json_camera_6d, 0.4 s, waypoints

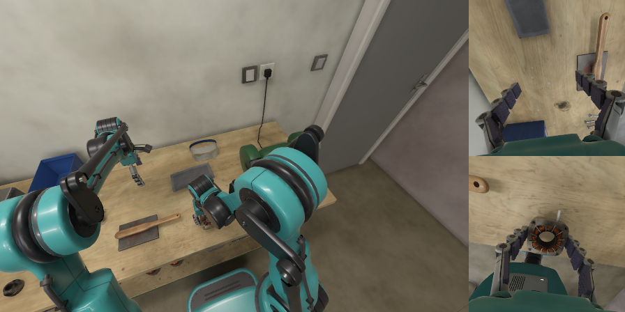R -107 267 793, -1 65 76, 95 -24 21, 75. L -403 78 805, 0 66 76, 40 69 -60, 110. Camera 837, 0 -65 -76
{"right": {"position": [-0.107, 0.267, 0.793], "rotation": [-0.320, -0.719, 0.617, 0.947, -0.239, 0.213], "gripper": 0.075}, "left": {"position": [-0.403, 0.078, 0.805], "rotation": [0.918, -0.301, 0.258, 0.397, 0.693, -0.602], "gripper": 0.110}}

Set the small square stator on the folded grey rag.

{"right": {"position": [-0.168, 0.159, 0.874], "rotation": [-0.374, -0.706, 0.602, 0.928, -0.284, 0.243], "gripper": 0.066}, "left": {"position": [-0.403, 0.078, 0.806], "rotation": [0.918, -0.301, 0.258, 0.397, 0.693, -0.602], "gripper": 0.110}}
